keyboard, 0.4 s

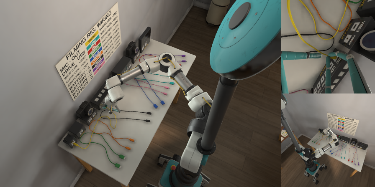R -238 1321 715, -35 92 20, -78 -40 47, 17, tips 0 -29 167, 7 4 199, -7 4 200. Base. Camera 1367, 0 85 53, 100 0 0

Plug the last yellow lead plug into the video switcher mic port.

> d1 s1 z2 index -20 -15 -9 middle 13 -14 -9
